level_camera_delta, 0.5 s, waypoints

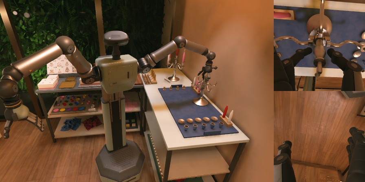R -546 553 599, 0 100 0, 89 0 45, 126, tips 0 -75 145, 23 74 147, 0 74 147, -23 74 147. L 662 644 1415, -2 100 -1, 12 0 -99, 34, tips 0 27 145, 23 -101 131, 0 -24 146, -23 -100 131. Base. Camera 914, 0 48 88, 100 -1 0

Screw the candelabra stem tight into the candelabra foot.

R500500500500500500500 L500500498502379501499t500500500i500498497m500500500r500498499 B500500500
